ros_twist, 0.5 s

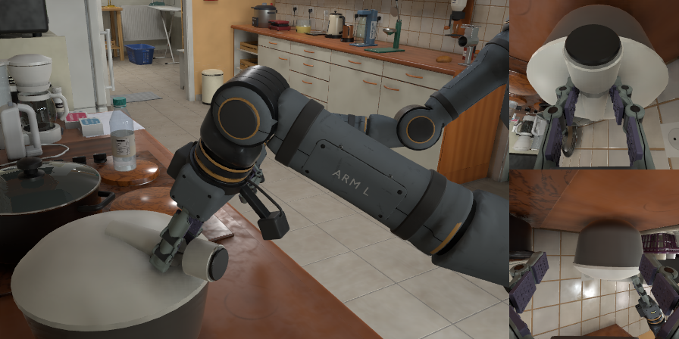R 651 87 969, 23 84 -49, -97 26 0, 106. L 581 431 1057, 47 -16 -87, 19 98 -7, 37. Camera 349 905 1371, 25 -89 -37, -96 -27 2

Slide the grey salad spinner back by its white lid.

right_twist: {linear: {x: 0.000, y: 0.000, z: 0.000}, angular: {x: 0.00, y: 0.00, z: 0.00}}
right_gripper: {position: 0.106}
left_twist: {linear: {x: -0.002, y: 0.046, z: 0.002}, angular: {x: 0.00, y: -0.01, z: -0.15}}
left_gripper: {position: 0.001}
